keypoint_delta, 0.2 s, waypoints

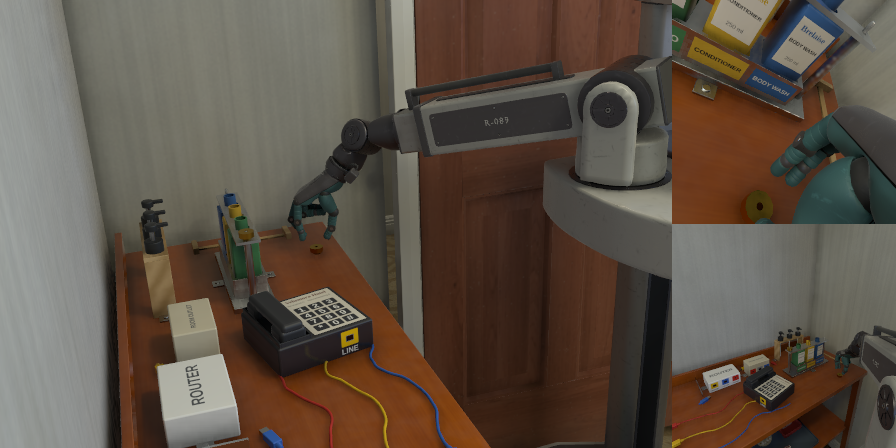R -85 621 1520, 1 100 0, -99 1 14, 36, tips 15 22 122, 23 73 123, 7 74 123, -9 32 78, -19 32 71. Base. Camera 666, -2 37 93, 100 7 0

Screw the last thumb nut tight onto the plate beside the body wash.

R500514499491500502509500499t500505500i500493500m500497501r500500500l500500501 B500500500
